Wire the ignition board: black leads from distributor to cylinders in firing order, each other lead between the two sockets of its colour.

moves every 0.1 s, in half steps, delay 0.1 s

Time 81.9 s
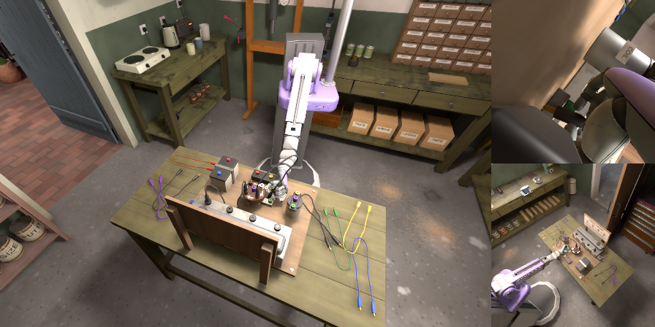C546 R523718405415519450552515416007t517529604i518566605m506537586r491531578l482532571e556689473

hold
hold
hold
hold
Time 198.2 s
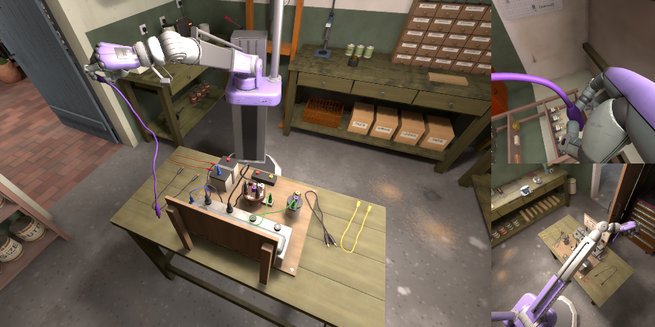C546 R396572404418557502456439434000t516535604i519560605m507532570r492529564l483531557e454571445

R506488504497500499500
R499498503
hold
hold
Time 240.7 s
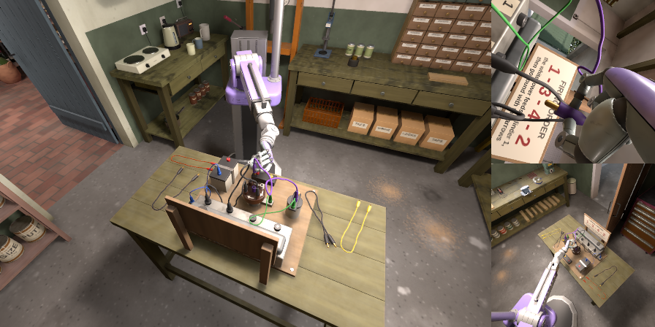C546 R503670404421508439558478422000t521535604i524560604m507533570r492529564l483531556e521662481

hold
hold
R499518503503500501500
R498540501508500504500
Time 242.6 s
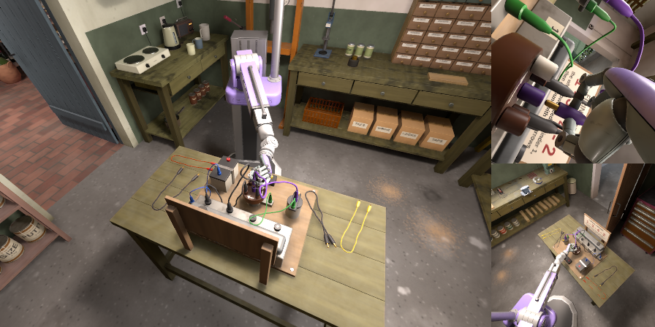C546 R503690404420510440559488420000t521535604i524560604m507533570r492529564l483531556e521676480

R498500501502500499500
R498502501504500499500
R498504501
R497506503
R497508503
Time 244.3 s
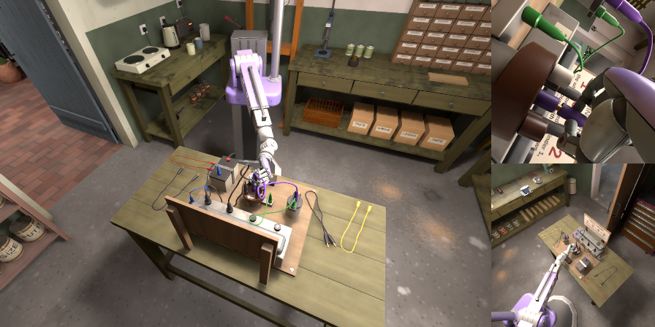C546 R502695404420512441559489420000t519535604i519560604m507533570r492529564l483531556e521679479

R497518499
R497520499t501515491i503484490
R497520497
hold
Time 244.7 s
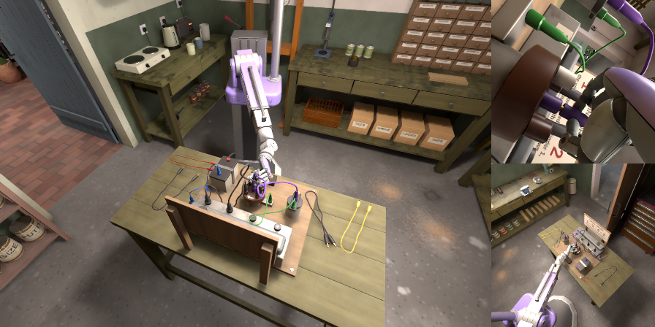C546 R503696404420512441558489420000t517536603i518561604m507533570r492529564l483531556e521681479

hold
hold
hold
hold
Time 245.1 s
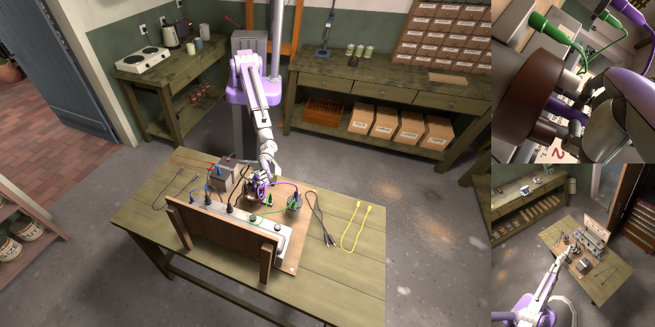C546 R503697404420512441558488420000t515537603i520561605m507533570r492529564l483531556e521681479

hold
R496502501
R498496501t503511495i501487492r500500499
R498496501t501504498i500495498
R496496501t499500500i501500500r499500500
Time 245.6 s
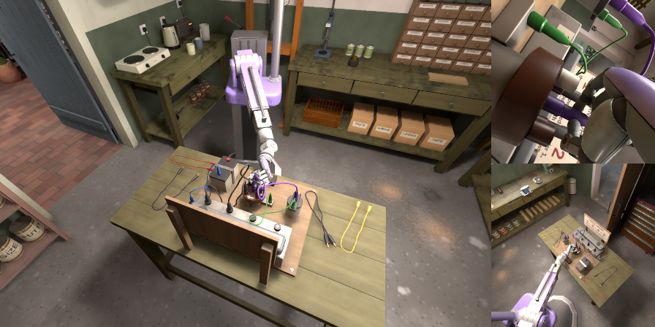C546 R503696404420512441558489420000t516536603i518561604m507533570r492529564l483531556e521681479

Rt499500499i501501500r499500500
Rt499499500r500500499
Rt499499499i500501500r500500499
Rt499497501i500502500
Rt499493500i499506501m500500505r500500503l500499504
Rt502492501m499502509l500500505
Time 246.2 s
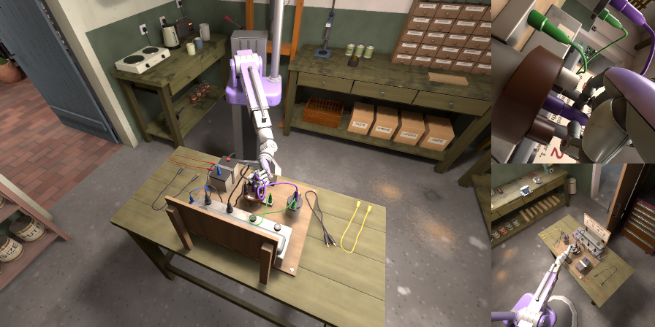C546 R502696404420512441558489420000t515534603i519564605m507533570r492529564l483531556e521681479

Rt502495501i499503500m499502509r499501509l500501509
R501498504m499503509l500501506
R516488514t501496500i499503499m500502507r500501504l500500506
R525476527499502498500t500494501i499506500m500502506r500501503l500500505
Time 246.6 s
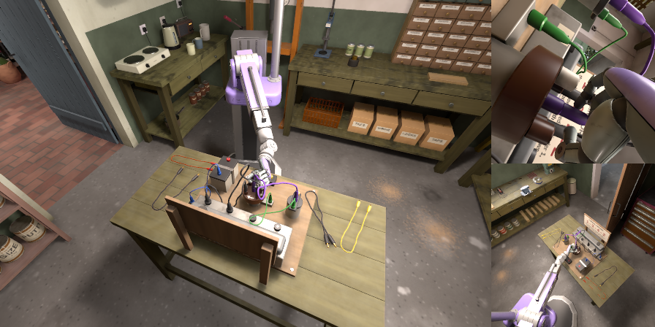C546 R503696404420512441558489420010t517527604i518569605m506535580r491529573l482531564e521681479

R510464550496512495500m500501503r500501503
R481456566491522493500i499503500m500500502r500501503
R453454570488530491500m500500501l500501502
R435458566488534491500r500501501
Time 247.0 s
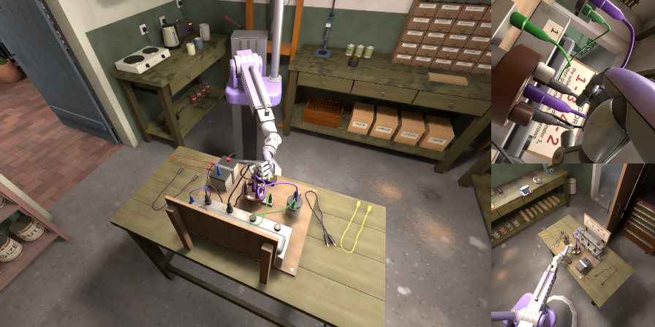C546 R504689414416513447551485416019t517521605i517575605m506536586r492531577l482531569e525675487

R419464559490536491500l500501502
R410470552493538492500
R406474547495538493500
R404476541497538492500
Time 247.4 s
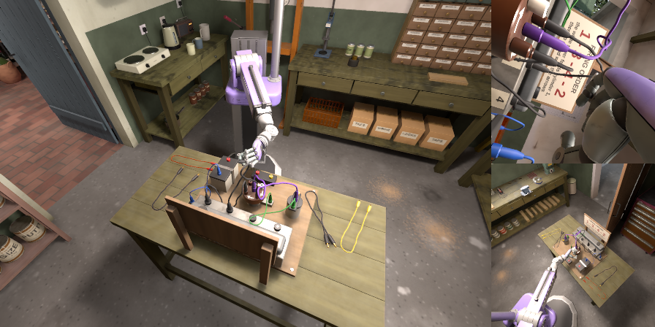C546 R488682427406516469527476407020t517521605i517575605m506536587r492532578l482532570e521669493

R402480540497538492500
R399482539498538494500
R400486541497538492500
R401490542498538490500
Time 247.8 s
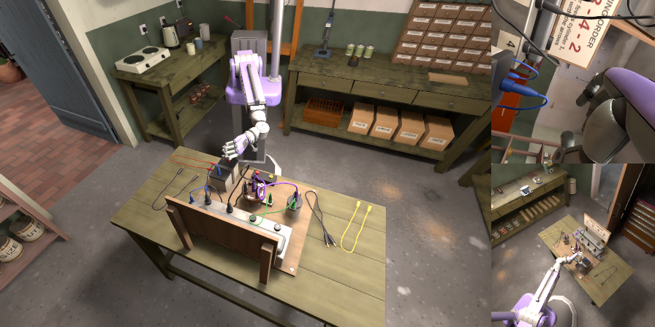C546 R467677437402521495500473404020t517521605i517575605m506536587r492532578l482532571e512665492

R401496544498536488500
R401500549496534489500
R400504553495534487500
R403508554495534487500
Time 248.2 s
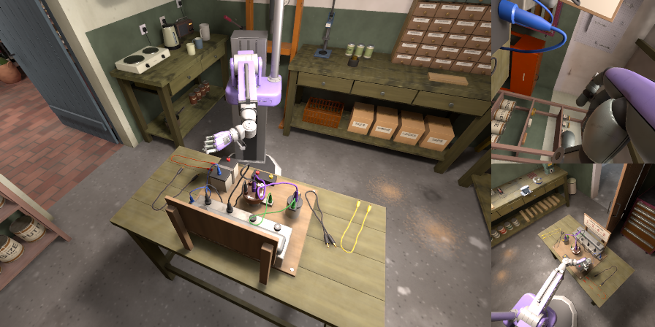C546 R446677448406529519473473408020t517521605i517575605m506536587r492532578l482532571e500661490

R405512554495534487500
R403516556495534485500
R407518555495532487500
R406520558493534488500
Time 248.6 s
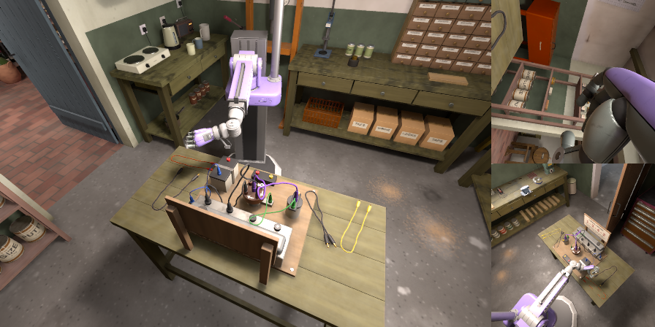C546 R426680460417540540448474419020t517521605i517575605m506536587r492532578l482532571e485659489

R405520556494534489500
R403520556495536491500
R403522554497536492500
R405524554497538492500
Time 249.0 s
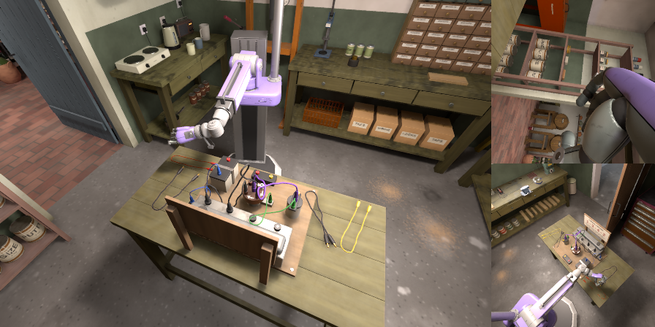C546 R407685473433548557427476436020t517521605i517575605m506536587r492532578l482532571e467660488

R406524553500536494500
R410522550501536496500
R428518541499528496500
R445514531499520498500
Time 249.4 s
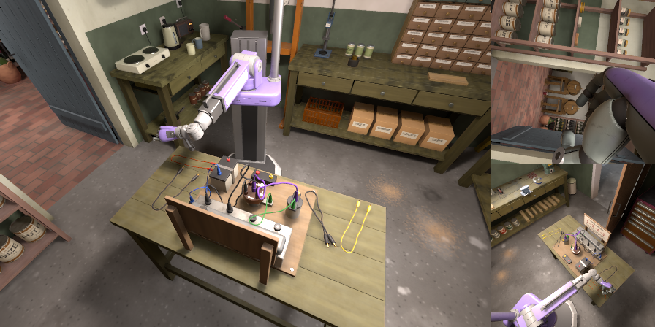C546 R388690485454551572412480458020t517521605i517575605m506536587r492532578l482532571e447662484

R470508517500512500500
R489502506
hold
hold
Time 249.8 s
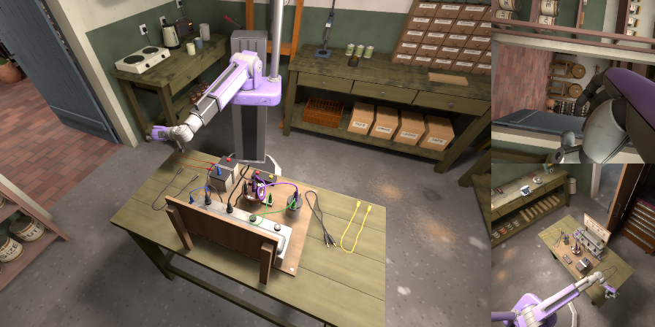C546 R381692489462552576408481467020t517521605i517575605m506536587r492532578l482532571e438664483

hold
hold
hold
R503500501
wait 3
B502503500
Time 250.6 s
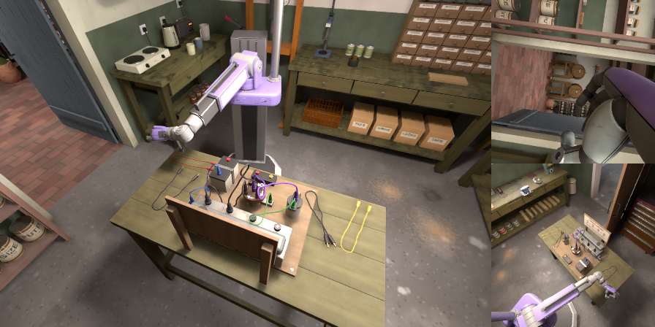C546 R381692489462552576408481467020t517521605i517575605m506536587r492532578l482532571e438664483

B507513500
B515526500
B522537499
B526545499
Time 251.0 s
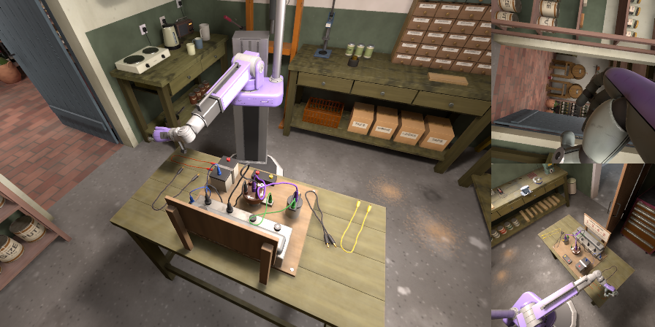C546 R385693486462552576408481467020t517521605i517575605m506536587r492532578l482532571e444664479

B527547499
B526545499
B523539500
B517529500
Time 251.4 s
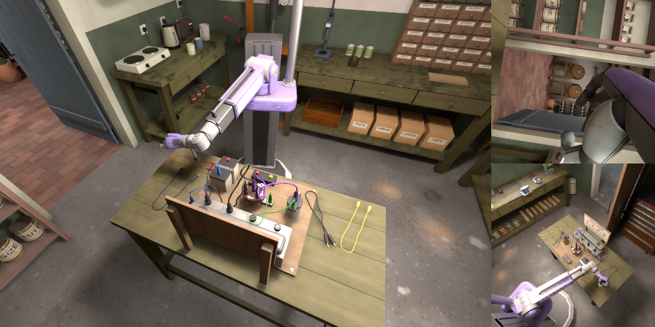C546 R404692471462552577408481467020t517521605i517575605m506536587r492532578l482532571e461664466

B509515500
R494500507499500498500
hold
hold
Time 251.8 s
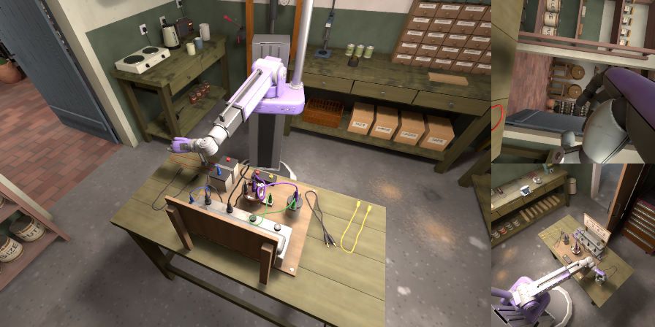C546 R412692466462552577408481467020t517521605i517575605m506536587r492532578l482532571e469664460

hold
hold
R500498500
hold
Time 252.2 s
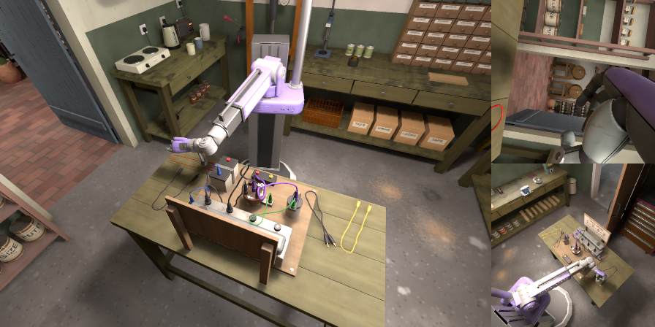C546 R411692466462552577408481467020t517521605i517575605m506536587r492532578l482532571e469664460

hold
hold
R498500501499508498500t500503499i500497500
R497504499499516496500t501505499i501495500
R494512496496524495500
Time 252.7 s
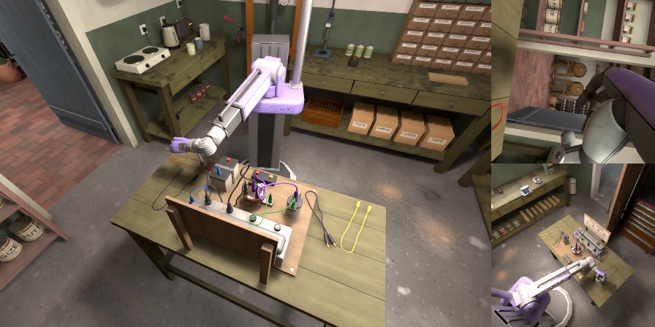C546 R411693466466553578406482471018t517522605i517574605m506536587r492532578l482532571e468663459

R492518496495532491500t501503499i501495500
R490526495495536491500t500502500i500497500
R489534493495536491500t500501500i499500500
R490540489494536489500t500502499i501496498m500500499r500499499l501500499
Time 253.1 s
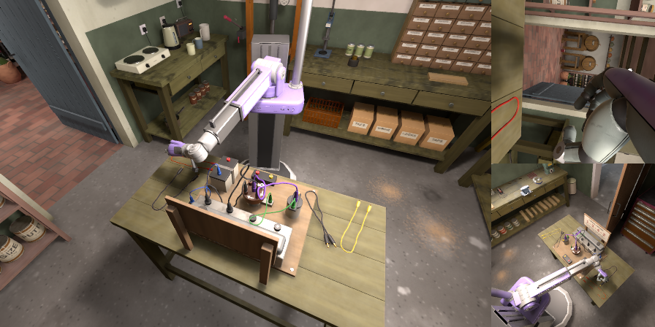C546 R410698465488557581401487495011t517527604i518568605m506536587r492532578l482532571e459665450

R490544489494536489500t500499500i500499500m500500501r500499500l501500500
R488548490495536491500t500501500i500498500m500500501
R488550491495536491500t500500501i499501501
R487552494497534491500
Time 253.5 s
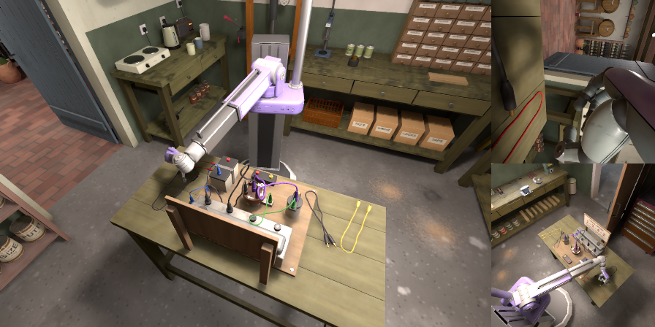C546 R409709462514560579403494522009t517527604i518567605m506536587r492531579l482532570e446671440

R488556496497532491500i500501500r500500499
R494556500495520493500
R499550504497508497500
R501528504
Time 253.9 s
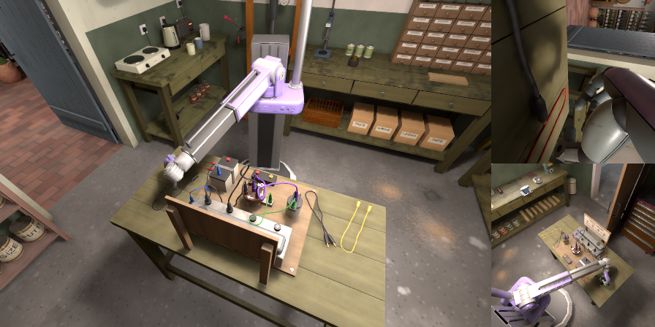C546 R407721461532561573408500540010t517528605i518568605m506536587r492531578l482532570e433680435

R501508502500500500500
hold
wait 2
R501514497
R501530496502502499500
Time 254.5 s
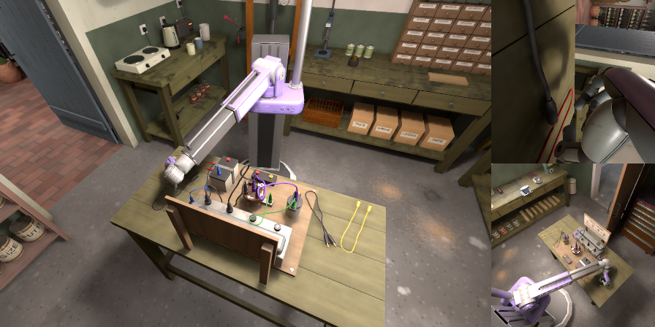C546 R408723461532561573409500540010t517528605i518568605m506536587r492531578l482532570e433683435

R499536498
R501534502
R501520502
hold
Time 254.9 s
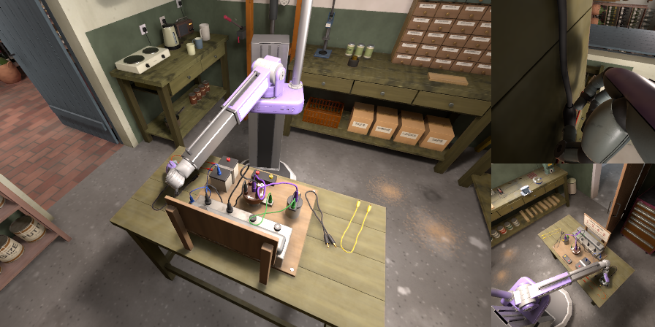C546 R408731461533560573409500541010t517528605i518568605m506536587r492531578l482532570e432690434

Rt500502499i500498500
R501498502t501505500i501495500
hold
Ri500495499
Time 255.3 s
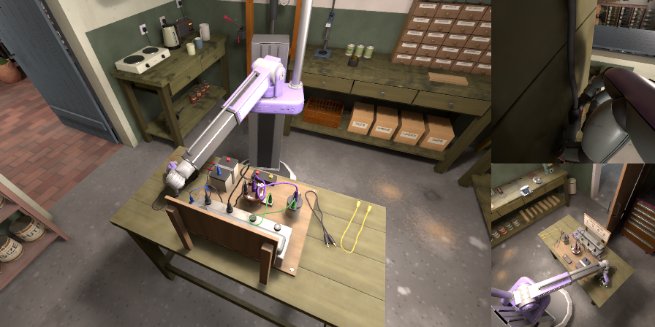C546 R408731461533560573409500541007t517529604i518566605m506536587r492531578l482532570e432691434

Rt500502500i501495499
Ri501495499
Rt500499499i500498499m500500499
Rt501505496i501494496m500499497r500499497l500500498
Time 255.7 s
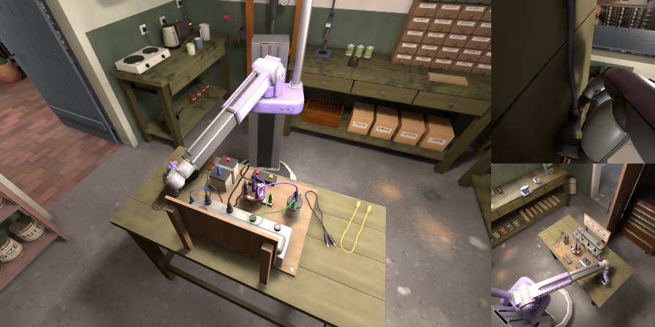C546 R408731461533560573409500541002t517532605i519561605m506536587r492531578l482532570e432691434

Rt501510494i502490493m500498496r500499496l501499496
Rt501507496i502493496m500498496r500499496l502499496
R501496502t500503499i500497499m500498496r500499496l502500496
R500484500m500498496r500499496l502500496
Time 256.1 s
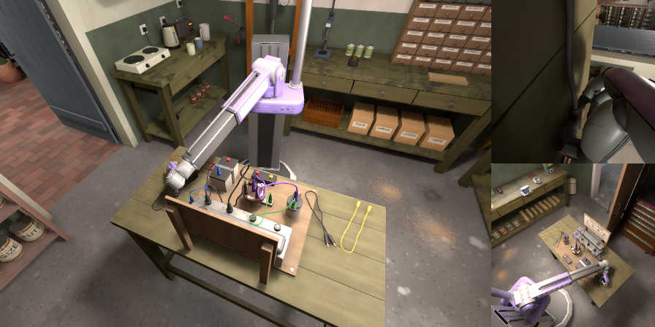C546 R408731461533560573409500541000t518533603i519560603m506535583r492530575l483531567e432691434

R500468500m500499496r500499496l501499496
R500462500t500502498i501495498m500499496r500499496l500499496
R500464500i501495497m500499496r500499496l500500497
R500476500m500499496r500499496l500500497
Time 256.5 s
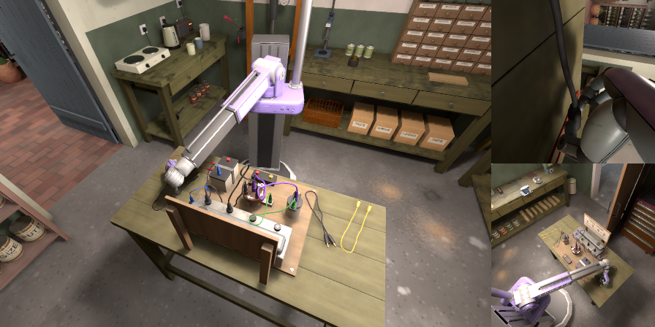C546 R407726460533560573409500541000t518534604i518561604m507533579r492529571l484530561e432686434

Rm500499496r500499496
hold
Rm500500497r500500497l500501499
R501496502
R500480500496502501500
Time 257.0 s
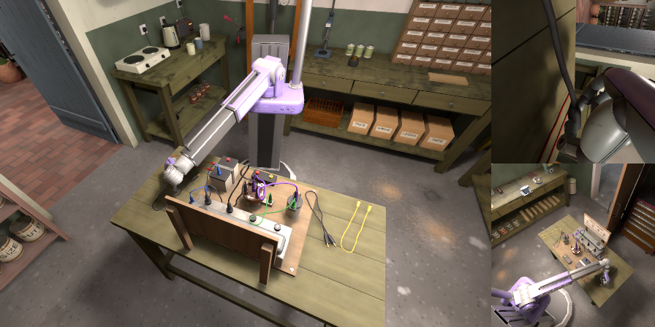C546 R407723460533560573409500541000t519534604i519561604m507532573r492528566l483530558e432684434

R497462497492502503500i501495498m500501498r500501498
R493450494481502507500
R491444488473504512500
R491442488469506514500
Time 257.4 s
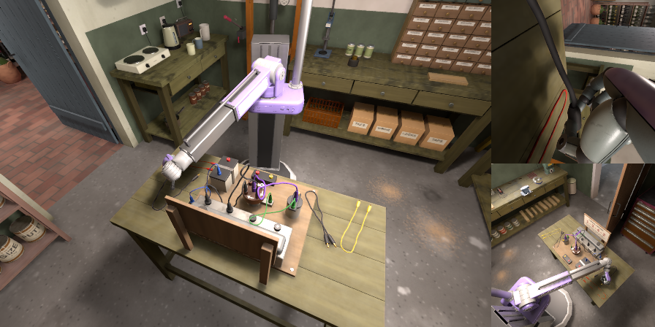C546 R406717459532566568409501542000t519534604i519561604m507533571r492528565l483531557e432675435

R491444486466508512500
R490444484466508512500
R488444485466508512500
R489444487466508512500
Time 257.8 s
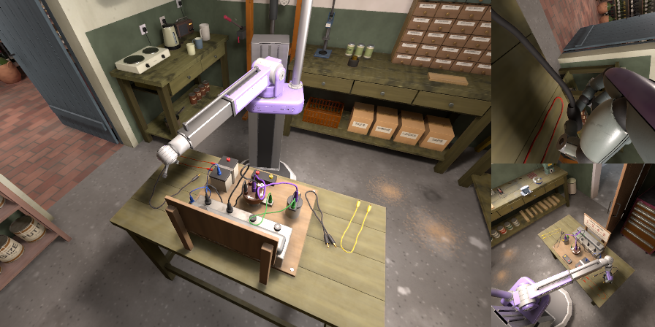C546 R404705455528583548412503547000t519534604i519561604m507533570r492529565l483531557e432658440

R493444486466510512500
R498442484466510510500
R503438484466510510500
R515436484468510512500
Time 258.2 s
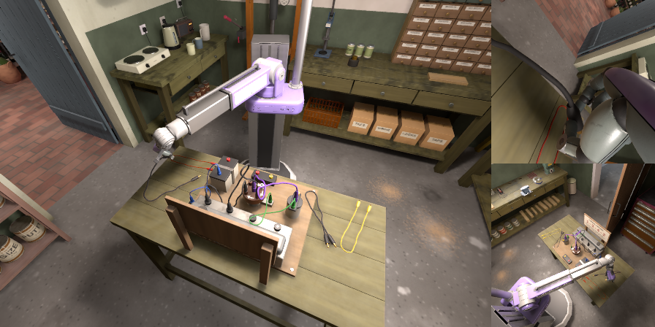C546 R402694450523595523415508552000t519534604i519561604m507533570r492529565l483531557e433643446

R530432483468510512500t499502498i501494497r499500498
R553430481472508510500t499504497i501493496
R573434480478506510500t499505496i501492495
R589446482488504507500t500506496i502491495
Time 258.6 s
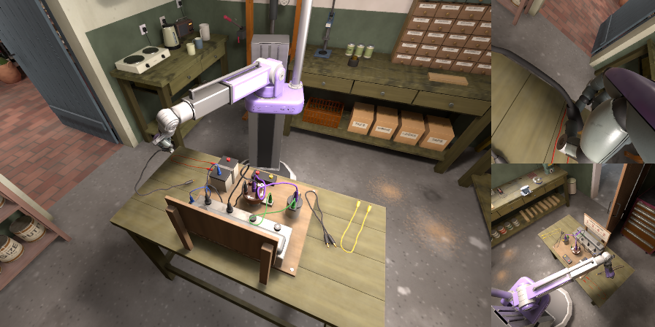C546 R408680445515599500418513555000t518534604i519561604m507533570r492529564l483531557e442628453

R595456486494502507500t500507495i502490494
R600464489495504508500t500509495i502489494
R602468488493510511500
R604472487488516513500t500511494i503487493
